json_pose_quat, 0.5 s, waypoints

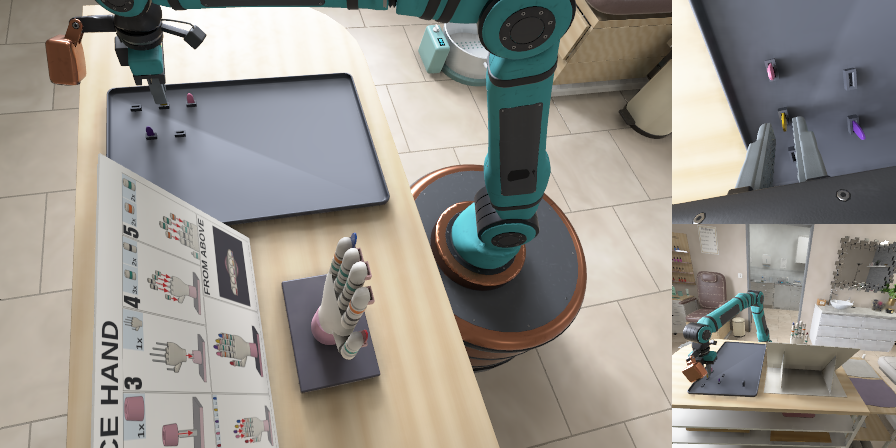R 802 -258 45, 0 0 -100, 4 100 0, 18. Camera 723 382 692, -23 -42 -88, -96 26 12
{"arm": {"position": [0.802, -0.258, 0.045], "rotation": [0.001, 0.022, 1.000, -0.001], "gripper": 0.018}}

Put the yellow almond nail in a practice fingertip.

{"arm": {"position": [0.802, -0.257, 0.034]}}
